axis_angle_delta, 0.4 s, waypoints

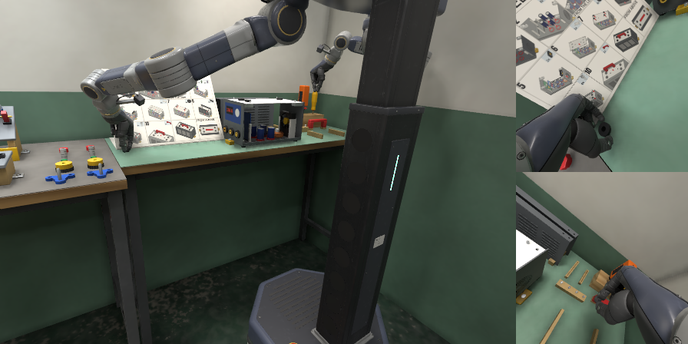R 463 -315 1038, 0 0 -100, 100 -1 0, 0, tips 12 38 123, 19 47 124, 7 44 68, -10 41 61, -21 40 55. L 480 535 838, 0 0 -100, -86 50 0, 18, tips 15 -24 124, 15 -71 125, 6 -44 74, -10 -40 66, -21 -39 59. Base. Camera -550 689 1104, 78 -53 -34, -55 -83 5

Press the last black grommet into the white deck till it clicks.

right position: 0.0 -0.1 0.0; thumb: 0.1 0.1 -0.1; index: 0.0 0.3 0.0; middle: 0.0 0.0 0.0; ring: 0.0 0.0 0.0; little: 0.0 0.0 -0.1
left position: 0.0 0.0 0.1; gripper: 0.0; thumb: 0.0 -0.8 0.0; index: 0.0 0.7 0.0; middle: 0.0 0.0 -0.1; ring: 0.0 0.0 0.0; little: 0.0 0.0 -0.1
base: 0.0 0.0 0.0
